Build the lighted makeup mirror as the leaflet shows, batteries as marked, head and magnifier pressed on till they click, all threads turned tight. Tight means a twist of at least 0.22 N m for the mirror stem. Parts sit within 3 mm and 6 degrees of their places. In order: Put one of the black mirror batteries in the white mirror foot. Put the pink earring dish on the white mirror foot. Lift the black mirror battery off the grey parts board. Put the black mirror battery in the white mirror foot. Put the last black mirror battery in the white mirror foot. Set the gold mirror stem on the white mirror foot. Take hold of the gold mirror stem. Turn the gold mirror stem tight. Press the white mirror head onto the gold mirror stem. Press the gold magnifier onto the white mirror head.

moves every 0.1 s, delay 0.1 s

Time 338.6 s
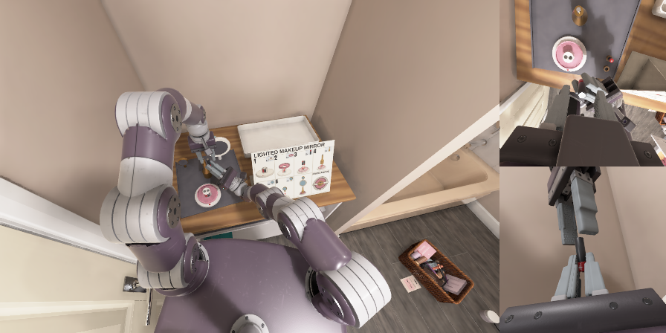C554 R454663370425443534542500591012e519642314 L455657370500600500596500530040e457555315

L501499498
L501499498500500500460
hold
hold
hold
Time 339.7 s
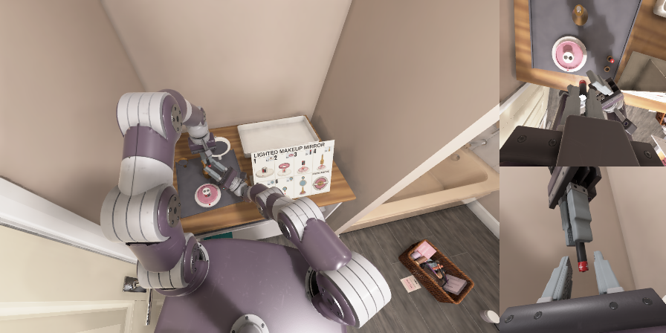C554 R454663370425443534542500591035e519642314 L454657370500600500596500530012e457555315

R507503496
R518512491e508505501
R528510489498502499500e511493502 L499504498500498500500e500502500
R534498490493506497500 L496514497498495500500
R535487492489509495500 L492528496496493500500
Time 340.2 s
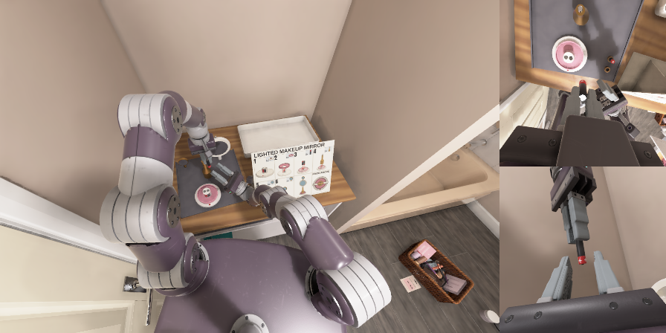C554 R463667367425445538544502590035e521642315 L454660369500600499595500532012e457556315

R534484493488511495500 L489541495496491500500
R533484493488511496500 L487547494496489499500
R534484493488511497500 L488549494496489498500
R534484493489512498500 L489550495496489498500
R533485493489512499500e518471464 L490550495497489497500
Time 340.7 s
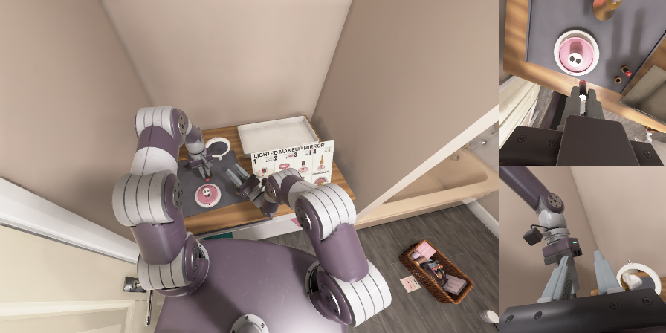C554 R482660363432465564563517576035e526615315 L447684367504599490587501549012e452571327

R533485494488512500500 L492544495498490497500
R534484492488513501500 L495534496498493498500
R533486493488513501500 L498521498499496499500
R532488494488513502500 L500509499
R528488494490513502500 L500501499501499500500
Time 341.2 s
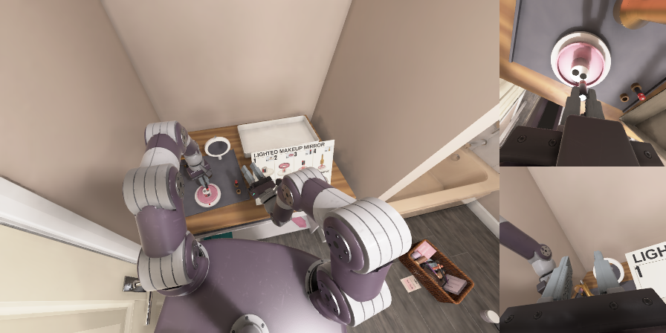C554 R500652360449483584578531554035e533596303 L444702366510598486580500560012e446588334

R522490495493511502500
R514493497496507502500e498487499 Le500500499
R507497499498503501500
R502499500 L501499500
hold
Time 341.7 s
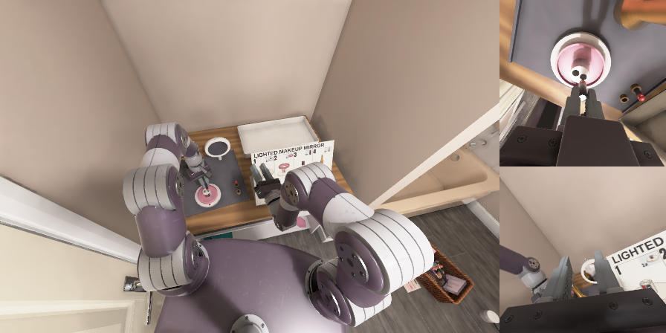C554 R508650359461491592584538540035e533587300 L444703366510599487580500560012e446589334

hold
hold
hold
hold
R501499499 L500504500
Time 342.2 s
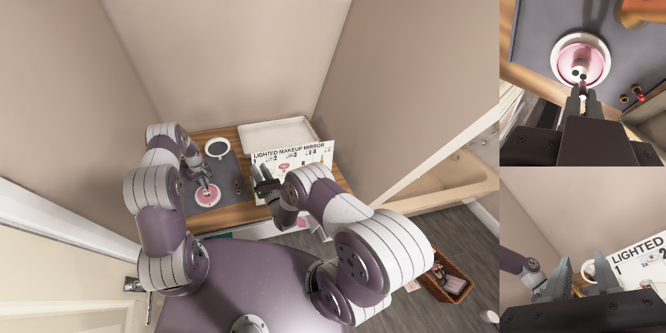C554 R508650359461491592584538539035e533587300 L444703365510599487580500560012e446589334

L499509500
L499508500
L500503500
L499502500
L499502501
